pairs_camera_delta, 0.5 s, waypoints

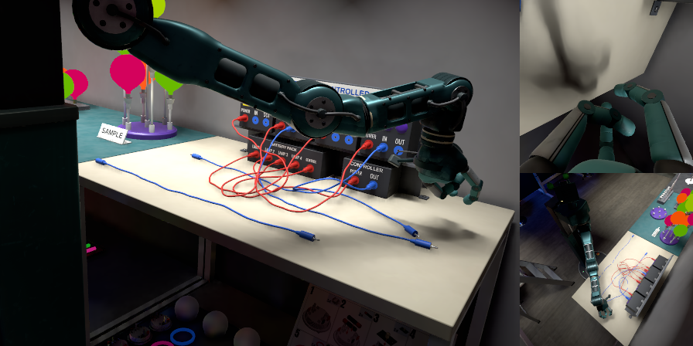R 410 53 938, 51 67 54, 75 -65 9, 32, tips 0 30 107, 19 11 152, -19 11 152. Base. Camera 367, 8 -95 -29

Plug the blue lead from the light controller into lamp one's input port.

position x=-2 y=+8 z=-11 rotation rx=-2.4 ry=+26.4 rz=+10.2 grip=-1 thumb thumb_x=+0 thumb_y=+0 thumb_z=+0 index index_x=+0 index_y=+0 index_z=+0 middle middle_x=+0 middle_y=+1 middle_z=+0 | base forward=+0 left=+0 turn_left=+0.0
